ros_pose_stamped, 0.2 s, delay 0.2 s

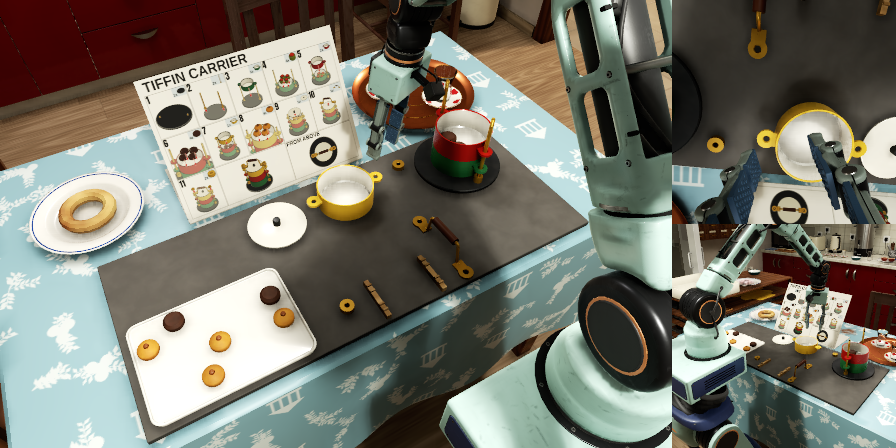R 585 -58 183, 8 9 -99, -41 91 5, 49. Base. Camera -45 368 829, 58 -29 -76, -47 -88 -2
pose: {position: {x: 0.5854, y: -0.0577, z: 0.1832}, orientation: {x: -0.206, y: 0.977, z: 0.038, w: 0.048}}
gripper: {position: 0.0495}
base: {forward: 0.0000, left: 0.0000, turn_left: 0.000}

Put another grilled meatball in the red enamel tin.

pose: {position: {x: 0.5661, y: 0.0593, z: 0.1794}, orientation: {x: -0.095, y: 0.995, z: 0.038, w: 0.010}}
base: {forward: 0.0000, left: -0.0001, turn_left: 0.000}
